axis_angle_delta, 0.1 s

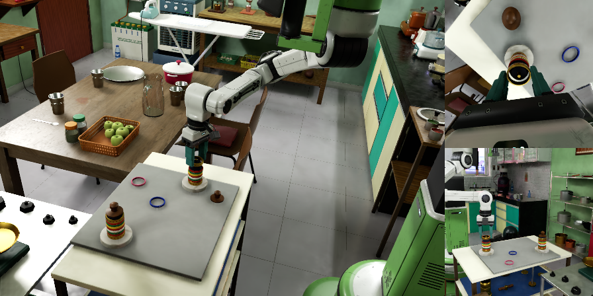R 689 24 119, 0 0 -100, 38 92 0, 48. Base. Camera 335 1036 817, 22 -83 -52, -95 -30 8

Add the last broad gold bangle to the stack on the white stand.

position: 0.0 0.0 -1.4; gripper: 4.4
base: 0.0 0.0 0.0
